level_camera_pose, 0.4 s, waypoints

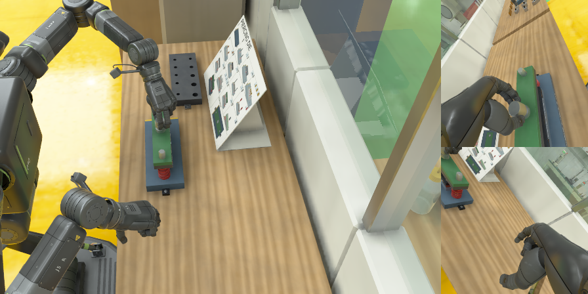R -180 944 581, 0 100 0, 85 0 53, 47, tips 15 4 124, 15 90 125, 6 43 74, -10 40 66, -21 39 60. L -177 1001 1016, 0 100 0, -52 0 86, 24, tips 16 -27 124, 24 -65 126, 6 -65 125, -10 -41 57, -21 -41 51. Base. Camera 1163, 1 74 67, 100 -1 0
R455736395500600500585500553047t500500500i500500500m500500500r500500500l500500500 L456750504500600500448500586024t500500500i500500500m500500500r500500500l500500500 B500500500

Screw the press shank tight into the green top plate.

R455736395500600500585500553048 L456750504500600500529500596008t501476492i498514495m499512495r500498499
